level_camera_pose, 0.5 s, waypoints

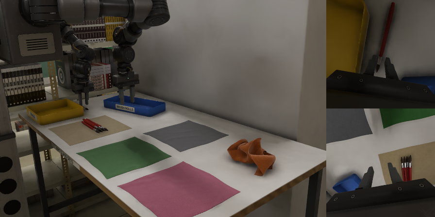R -176 381 1394, 0 100 0, -80 0 -60, 41. L -467 479 1743, -10 99 13, 78 0 62, 25. Base. Camera 514, -1 29 96, 100 4 0
R456595598500600500420500440041 L383620686490599513578500562025 B500500500

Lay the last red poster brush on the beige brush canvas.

L383625687491599513579500562025
